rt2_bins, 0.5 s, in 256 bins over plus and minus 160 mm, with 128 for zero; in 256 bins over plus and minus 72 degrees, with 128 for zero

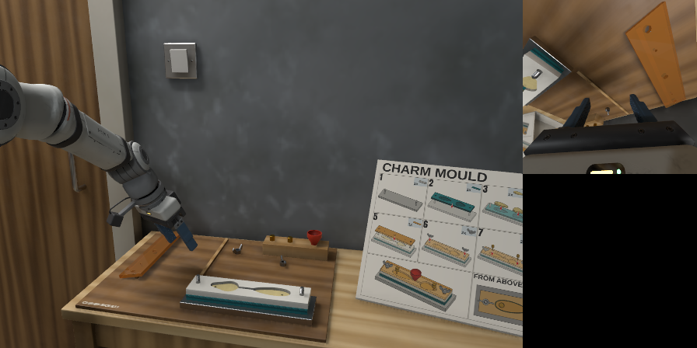R 599 213 85, 45 -11 -89, 6 99 -9, 72. Base. Camera 50 -509 498, 72 63 -28, 66 -75 0

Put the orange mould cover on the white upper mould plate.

0 130 205 117 122 124 175 88 128 128 128
